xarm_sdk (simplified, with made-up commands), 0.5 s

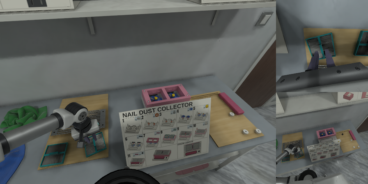R 574 151 69, -1 -1 -100, -21 98 0, 22. Base. Camera 250 -18 673, 70 -15 -70, -21 -98 0
arm.set_servo_cartesian([573.6, 151.4, 68.6, -179.7, -0.5, -168.0])
arm.set_gripper_position(166)
base.move(0.0, 0.0, 0.0)

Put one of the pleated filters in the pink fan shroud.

arm.set_servo_cartesian([572.9, 150.2, 34.4, -179.7, -0.4, -167.6])
arm.set_gripper_position(162)
